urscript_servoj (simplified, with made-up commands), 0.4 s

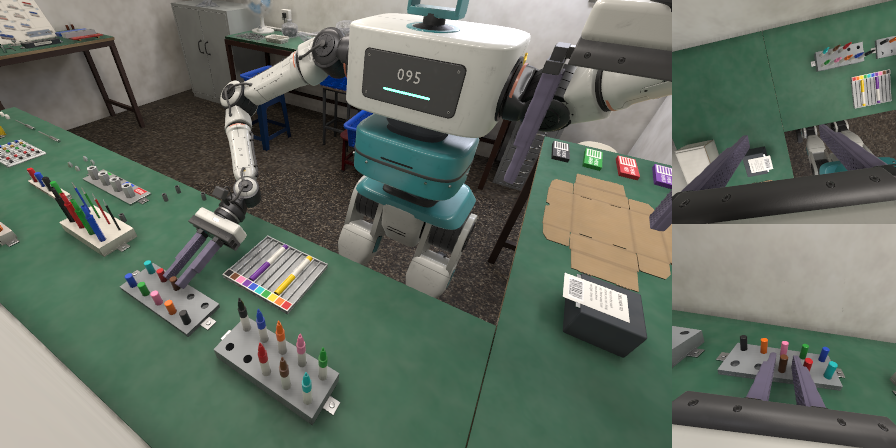R joints 32 59 -74 106 -34 -44 -75, 574 -288 37, 94 5 -34, 6 -100 0, 29. L joints 151 54 -119 98 -54 108 -139, 379 311 413, 0 0 -100, 0 -100 0, 128. Torso joints 341. Base. Camera 769 253 604, -64 -42 -65, -57 82 3
right: servoj([0.5646, 1.0372, -1.2853, 1.8418, -0.5944, -0.7609, -1.3174])
right: rq_move(197)
left: servoj([2.6283, 0.9491, -2.0782, 1.7160, -0.9476, 1.8775, -2.4311])
left: rq_move(0)
set_torso([0.341])
set_base([0.000, 0.000, 0.0000])

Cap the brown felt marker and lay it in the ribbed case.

right: servoj([0.5626, 1.0352, -1.2846, 1.8385, -0.5975, -0.7598, -1.3154])
right: rq_move(255)
